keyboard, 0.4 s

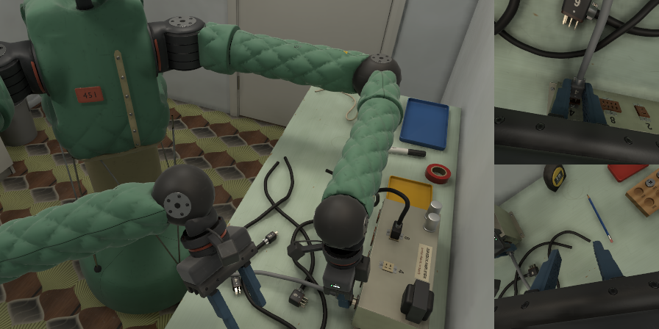R 0 595 329, 42 81 -41, -70 0 -72, 49. L 196 728 434, 19 98 -8, 39 0 92, 18. Camera 771, 0 66 75, 100 -1 0

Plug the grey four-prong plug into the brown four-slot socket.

L> d4 f1 s2 x18
